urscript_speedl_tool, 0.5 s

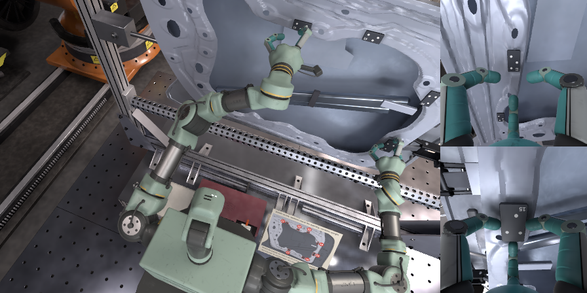R 705 883 582, 35 2 94, -81 -50 31, 44, tips 0 -31 132, 26 15 132, -26 14 132. L 235 507 699, 33 0 94, 47 86 -17, 47, tips 0 32 133, 28 -16 133, -27 -16 132. Base. Camera 2155, 3 85 53, 100 -4 0

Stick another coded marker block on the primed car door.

speedl(in_tool([0.004, 0.004, 0.002, 0.05, -0.04, 0.00]), a=5) # right
rq_move(203) # right
set_thumb([0.000, 0.000, 0.000]) # right
set_index([0.000, 0.000, 0.000]) # right
set_middle([0.000, 0.000, 0.000]) # right
speedl(in_tool([0.000, 0.000, 0.000, 0.00, 0.00, 0.00]), a=5) # left
rq_move(171) # left
set_thumb([0.000, 0.000, 0.000]) # left
set_index([0.000, 0.000, 0.000]) # left
set_middle([0.000, 0.000, 0.000]) # left
set_base([0.000, 0.000, 0.000])
